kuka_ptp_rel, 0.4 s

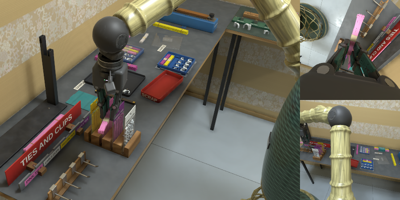R joints 139 -3 58 84 -35 -73 145, 660 240 215, 1 -1 -100, 99 13 1, 14. Torso joints 433. Base. Camera 343 949 841, 22 -77 -60, -94 -33 8

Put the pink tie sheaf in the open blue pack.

PTP_REL {A1 3.81, A2 9.16, A3 -2.10, A4 8.29, A5 -1.81, A6 0.28, A7 -0.87}
GRIP(9.7)
SET_torso({t1 1.2})
